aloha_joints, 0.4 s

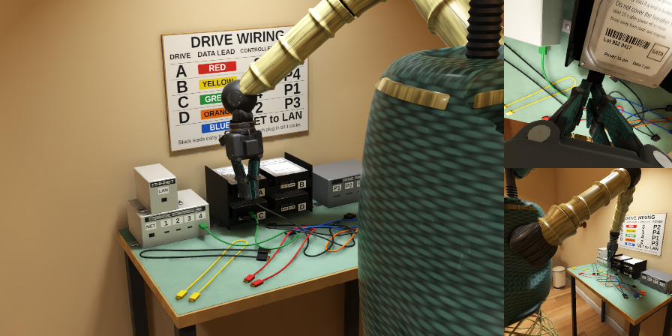R joints 128 11 35 98 -37 -55 50, 718 -19 115, -16 2 -99, -10 -99 0, 7. Torso joints 597. Base. Camera -493 692 619, 82 -49 -30, -52 -85 -3
[2.237, 0.189, 0.609, 1.708, -0.639, -0.952, 0.878, 0.06, 0.597, 0.000, 0.000, 0.000]

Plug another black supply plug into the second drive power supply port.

[2.252, 0.188, 0.604, 1.729, -0.654, -0.933, 0.894, 0.17, 0.596, 0.000, 0.000, 0.000]
